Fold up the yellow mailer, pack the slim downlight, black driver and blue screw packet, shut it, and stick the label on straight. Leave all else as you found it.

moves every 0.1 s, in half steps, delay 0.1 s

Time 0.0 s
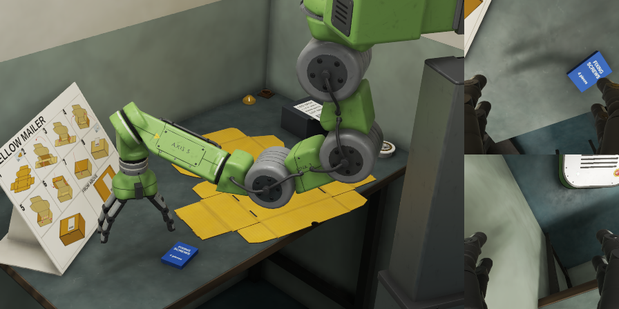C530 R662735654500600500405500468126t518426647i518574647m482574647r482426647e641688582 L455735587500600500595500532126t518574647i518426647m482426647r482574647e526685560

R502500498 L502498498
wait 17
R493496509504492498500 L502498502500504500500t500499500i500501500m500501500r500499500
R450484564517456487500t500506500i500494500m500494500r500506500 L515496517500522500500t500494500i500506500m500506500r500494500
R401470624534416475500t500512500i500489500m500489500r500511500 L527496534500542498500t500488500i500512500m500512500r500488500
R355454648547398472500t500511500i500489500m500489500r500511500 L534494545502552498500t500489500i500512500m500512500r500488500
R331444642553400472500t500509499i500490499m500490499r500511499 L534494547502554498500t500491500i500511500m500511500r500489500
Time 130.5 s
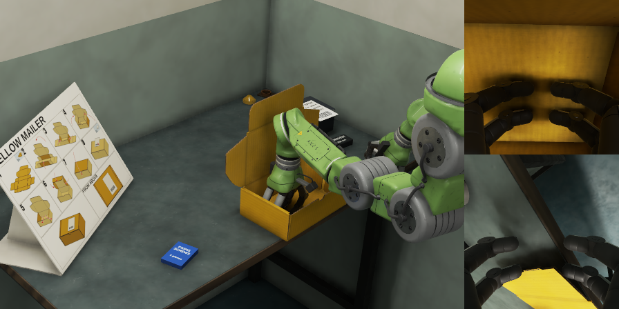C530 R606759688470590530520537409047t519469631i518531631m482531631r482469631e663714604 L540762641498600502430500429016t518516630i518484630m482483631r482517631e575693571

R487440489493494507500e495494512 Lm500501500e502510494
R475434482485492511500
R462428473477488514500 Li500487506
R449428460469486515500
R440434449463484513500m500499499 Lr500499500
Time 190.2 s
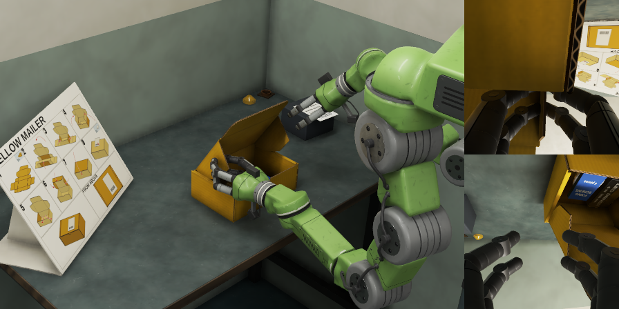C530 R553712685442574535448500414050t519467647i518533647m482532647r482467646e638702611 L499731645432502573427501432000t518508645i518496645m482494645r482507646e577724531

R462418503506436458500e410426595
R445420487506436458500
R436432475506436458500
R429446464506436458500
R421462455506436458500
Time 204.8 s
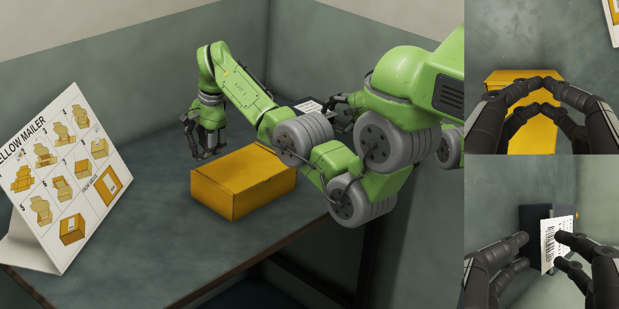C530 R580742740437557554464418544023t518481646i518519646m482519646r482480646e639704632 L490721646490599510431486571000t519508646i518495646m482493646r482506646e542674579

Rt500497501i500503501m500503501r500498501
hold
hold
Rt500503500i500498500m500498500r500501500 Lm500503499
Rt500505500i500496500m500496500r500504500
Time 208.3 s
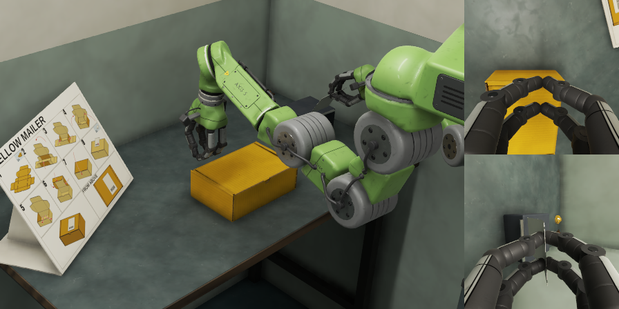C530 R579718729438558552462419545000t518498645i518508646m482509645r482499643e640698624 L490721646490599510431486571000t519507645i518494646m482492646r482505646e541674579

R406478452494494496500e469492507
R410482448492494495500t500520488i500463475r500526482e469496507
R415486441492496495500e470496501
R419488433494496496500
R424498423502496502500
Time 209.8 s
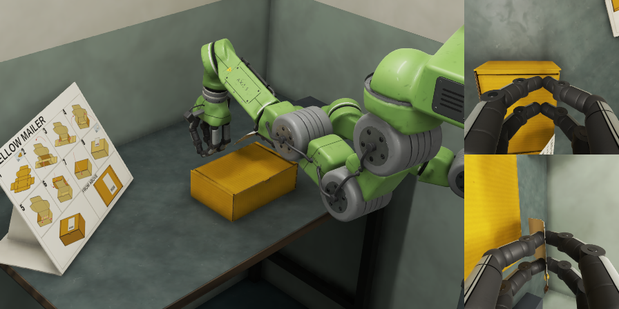C530 R526720670429542556471409531000t518498645i518508646m482509645r482499643e641707604 L493723655491599509432487572000t519507645i518494646m482492646r482505646e541672585

R503546464504498504500e506510497 L542508550e513504533
R516544481 L548506544502500502500
R517540483 L551504542
R515530487500500500500 L549504542
R509524491 L543506540
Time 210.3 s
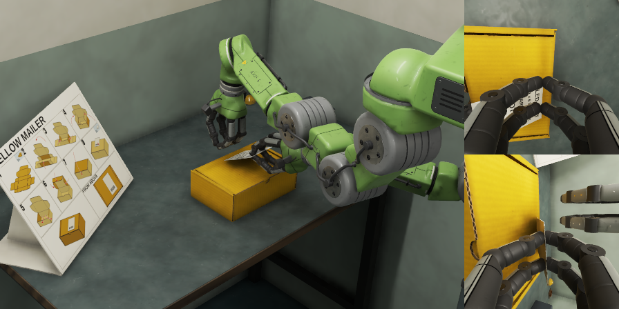C530 R525731661427537557475407527000t518498645i518508646m482509645r482499643e645711602 L503725668490599510432486572000t519507645i518494646m482492646r482505646e545671594

R504514494 L528504526
hold
hold
Rt500519489i500463473r500526483 L500498496
L502504496
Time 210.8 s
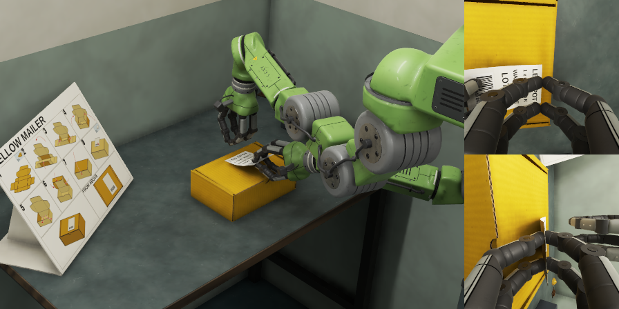C530 R527734660427537557475407527000t518498645i518508646m482509645r482499643e647712602 L509726674490599510432486572000t519507645i518494646m482492646r482505646e547670597

L512536501
L520564502
R500500500 L518564502
L508540499
L502526498
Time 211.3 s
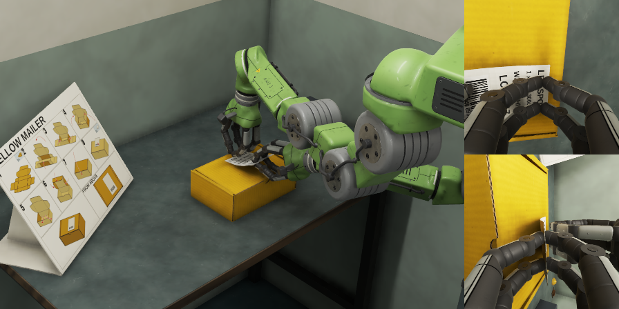C530 R527734660427537557475407527000t518498645i518508646m482509645r482499643e647712602 L512736675490599510432486572000t519507645i518494646m482492646r482505646e548675597

R500496498 L500522496
R496484504 L500516496m500503499
R489472509
R489474507 L500514498
R496484502
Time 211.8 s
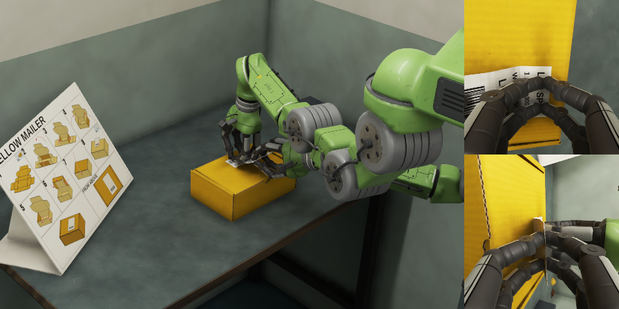C530 R525733661427537557474407528000t518498645i518508646m482508645r482498643e645711602 L512739675490599511432485572000t519508646i518495645m482493645r482506646e548677597

Lt500498499m500502500
Ri500462472r500527482 Li500502500
Rt500515492i500470480m500474484r500521487
Rt500505498i500489495m500491496r500508497
Rt500499500i500501500m500501500r500500501
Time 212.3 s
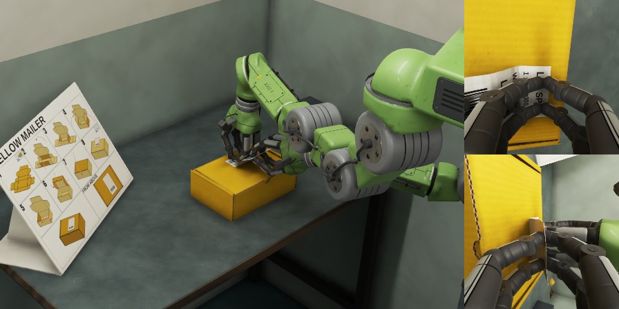C530 R525732661427537557474407528000t518498645i518508646m482508645r482498643e644711603 L512739675490599511432485572000t519508645i518495645m482493645r482506646e548677597

Rt500499500i500501500m500501500r500499500 Lr500497499
Rt500498499i500501499m500501499r500499499 Lm500501500
Rt500498499i500502499m500502499r500498499
Rt500493500i500506500m500506500r500495500 Lt500498499
Rt500485500i500511500m500512501r500486501
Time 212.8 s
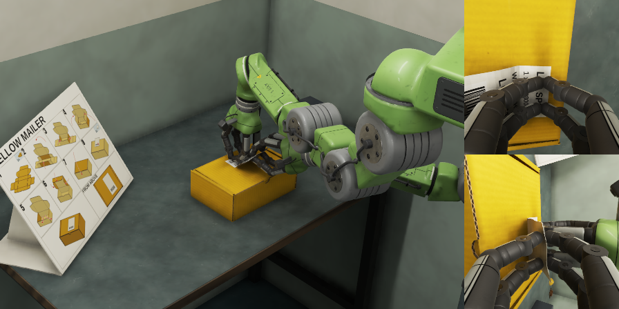C530 R525731661427537557475407527000t518494646i518510646m482510645r482495644e644711603 L512739675490599511432485572000t519508645i518495645m482493645r482506646e548677597

Rt501478500i500515500m500516501r500478501
Rt501479500i500510501m500511501r500477502
Rt501485500r500480502
Rm500505501r500486501 Lt500498499
Rt500506499i500489497m500493499r500510498 Li500501500r500498499
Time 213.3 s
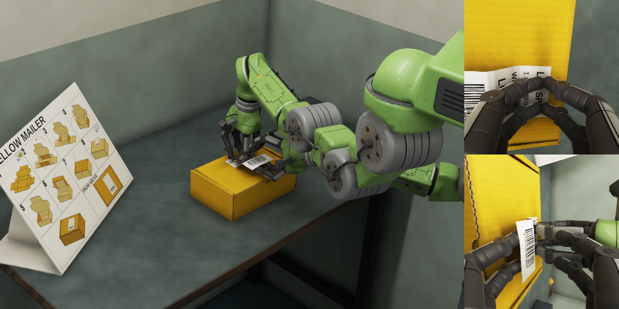C530 R525731661427537558475407527041t519469646i518525647m482523646r482470646e644711603 L512739675490599511432485572000t519508645i518495645m482493645r482506646e548677598

Rt500521495i500474490m500480493r500532490
Rt500530491i500464482m500467485r500544482
Rm500470484r500532486
R502496496t500511498i500488496m500485494r500519493
R518492479t500502501i500499502m500497501r500509499
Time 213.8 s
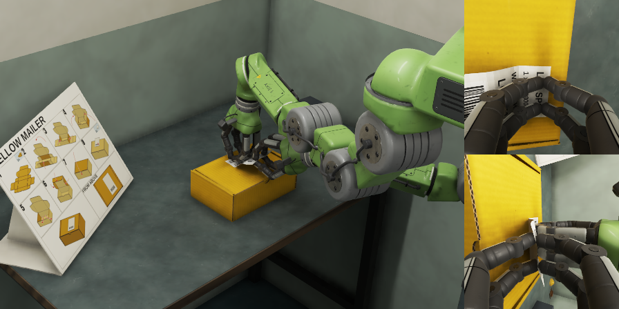C530 R525731662427537557474407528000t519488641i518500637m482501638r482490641e644711603 L512739675490599511432485572000t519508645i518495645m482493645r482506646e548677597

R533492465t500498502i500503504m500502503r500504501
R542492455t500496502i500505503m500505503r500501500
R546496460500500498500t500495502i500506503m500506503r500498501 Lt500498499m500499500
R556498497497500484500t500497502i500505503m500502502r500499501 Le498518502
R567498538495498469500t500500501i500504503m500502502r500498502e523474486
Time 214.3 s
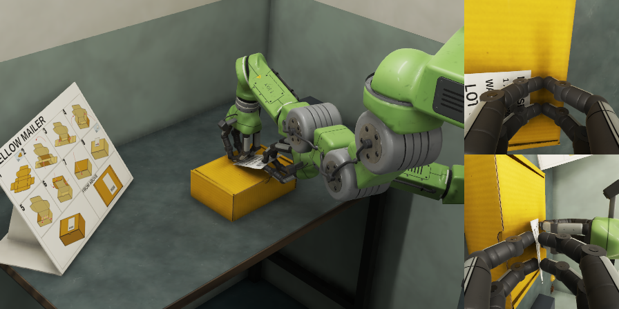C530 R532730654427537557474407528005t519484645i518505642m482506643r482490644e653710600 L512739675490599511432485572000t519508645i518495645m482494644r482507646e548677597

R567492564493498463500t500500501i500503502m500502502r500498501e501484488 Lm500501500
R560490571493498461500t500501500e478492496
R547480580493498461500i500501501 Lr500496499
R539476588493498459500i500501501 Lt500498499
R535472589493498459500m500501501 Lm500502500
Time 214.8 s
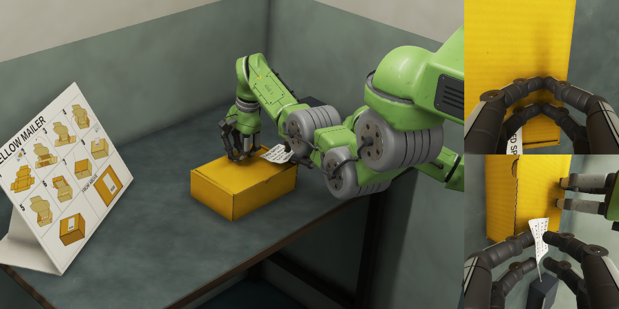C530 R548729669441560553448421531010t519484646i518509645m482509645r482487646e652705599 L512739675490599511432485572000t519508645i518496645m482493644r482507646e548678597

R535472589493498461500t500499501e427478556
R535472587493498461500i500501500e426484564
R533474583493500463500m500501500e430482568 Lm500502500
R522482552496500476500r500499501e454484546 Lr500495499
R508492519e482492519
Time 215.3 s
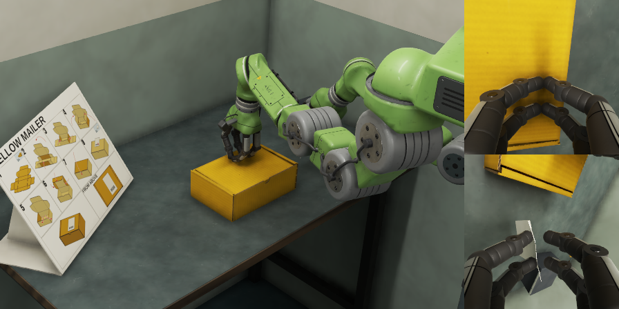C530 R558723692463580548424445534012t519483647i518510646m482510646r482486646e634700613 L512739675490599511432485572000t519509645i518496645m482493645r482507646e548679597

Re496498502
hold
Lm500502500
hold
R498504500
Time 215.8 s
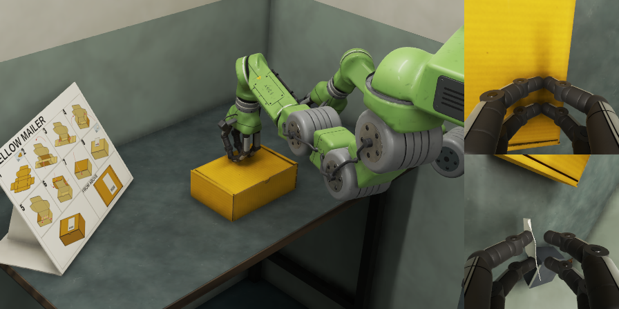C530 R559722694467581547421448534012t519483647i518511646m482511646r482485647e632699615 L512739675490599511432485572000t519508645i518495645m482493645r482506646e548679597

R498506500
hold
R500500500
hold
hold
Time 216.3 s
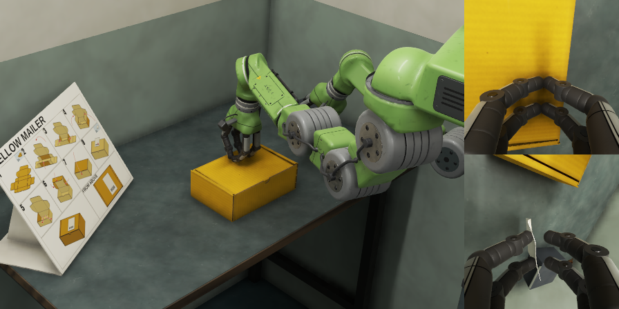C530 R559723694467581547422448534012t519483647i518511646m482511646r482485647e632699615 L512739675490599511432485572000t519508645i518495645m482493645r482506646e548679597

Rt500503499i500496499m500496499r501505498
Rt500507497i500491496m500490496r501511495
Rt500511495i500485493m500485493r501516493
Rt500509496i500487494m500487493
R490492503499502506500t500508496i500488494m500485492r501514493 L500494496494500496500
